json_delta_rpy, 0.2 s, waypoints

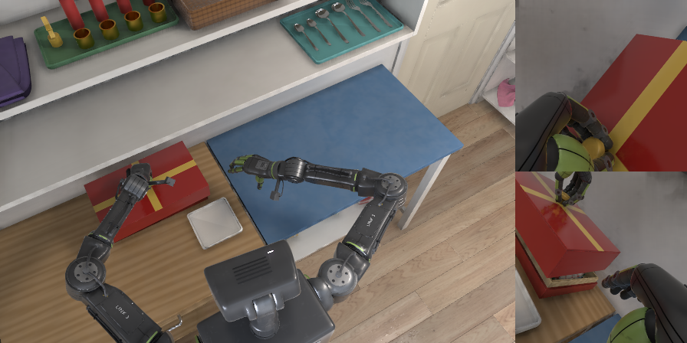R 542 -207 944, 34 25 -91, 72 55 42, 96, tips 15 -12 123, 21 106 124, 4 106 125, -13 107 122, -28 104 102. L 669 99 977, 14 3 -99, -94 31 -12, 5, tips 15 -38 122, 21 -55 123, 4 -63 124, -13 -56 121, -27 -59 109. Base. Camera -190 92 2206, 49 -23 -84, -48 -88 -4

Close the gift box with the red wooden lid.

{"right": {"position": {"x": 0.0, "y": -0.1, "z": 0.1}, "thumb": {"thumb_x": 0.1, "thumb_y": -0.1, "thumb_z": 0.0}, "index": {"index_x": 0.0, "index_y": -0.1, "index_z": -0.4}, "middle": {"middle_x": 0.0, "middle_y": 0.2, "middle_z": 0.0}, "ring": {"ring_x": 0.1, "ring_y": 0.0, "ring_z": 0.0}, "little": {"little_x": 0.0, "little_y": 0.3, "little_z": 0.2}}, "left": {"position": {"x": 28.7, "y": -0.1, "z": 0.8}, "rotation": {"roll": 0.0, "pitch": -0.3, "yaw": 0.0}, "grip": 0.00, "thumb": {"thumb_x": -1.0, "thumb_y": -14.8, "thumb_z": -5.3}, "index": {"index_x": -0.7, "index_y": 5.4, "index_z": -2.1}, "middle": {"middle_x": 0.8, "middle_y": 13.9, "middle_z": -6.9}, "ring": {"ring_x": 0.4, "ring_y": 2.1, "ring_z": -0.8}}, "base": {"forward": 0.0, "left": -0.1, "turn_left": 0.0}}
